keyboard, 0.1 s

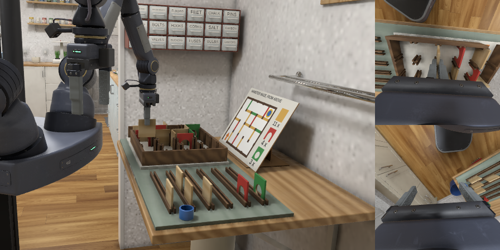R -193 140 774, 0 100 0, 22 0 98, 110. L -149 334 1477, 0 100 -1, -27 1 96, 5. Base. Camera 1265, 1 22 97, 100 -4 0

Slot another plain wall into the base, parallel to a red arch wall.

L> f9 x5
